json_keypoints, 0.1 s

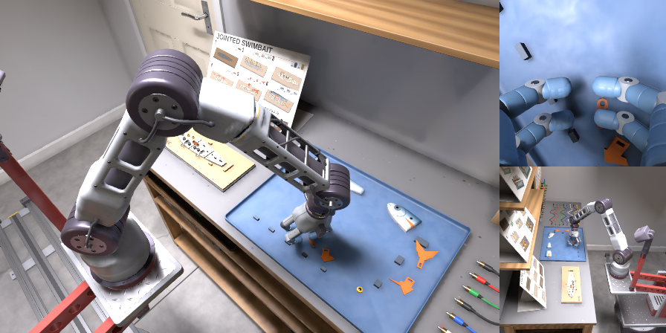R 687 -318 23, -2 27 -96, 87 -46 -15, 18, tips 18 -17 130, 18 17 131, -18 19 132, -18 -17 131. Base. Camera 290 -616 806, 44 54 -72, 70 -71 -9
{"arm": {"points": [689.5, -350.5, 138.5, 670.4, -309.4, 25.8, 703.3, -326.8, 20.1], "thumb": [18.4, -16.9, 130.3], "index": [18.4, 16.7, 131.0], "middle": [-18.4, 18.8, 131.7], "ring": [-18.4, -16.6, 130.6]}, "base": [0.0, 0.0, 0.000]}

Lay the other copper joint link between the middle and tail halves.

{"arm": {"points": [689.1, -352.4, 157.0, 678.4, -316.0, 41.6, 711.4, -334.0, 39.0], "thumb": [18.4, -17.0, 131.1], "index": [18.4, 16.8, 130.9], "middle": [-18.4, 17.2, 131.1], "ring": [-18.4, -16.5, 130.6]}}
